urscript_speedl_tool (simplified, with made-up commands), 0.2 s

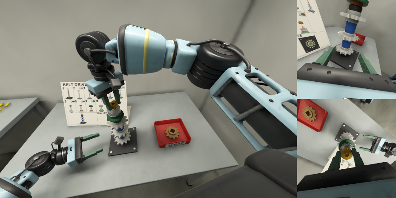R -141 273 294, 0 100 0, -59 0 -81, 35. L -253 490 243, 85 17 51, 51 0 -86, 80. Base. Head -17 40. Camera 1333, 0 64 77, 100 0 0

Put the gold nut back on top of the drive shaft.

right: speedl(in_tool([-0.061, 0.003, 0.011, 0.01, 0.01, -0.21]), a=5)
right: rq_move(197)
left: speedl(in_tool([0.000, 0.000, 0.000, 0.00, 0.00, 0.00]), a=5)
left: rq_move(70)
set_base([0.000, 0.000, 0.00])
set_head([0.00, 0.00])
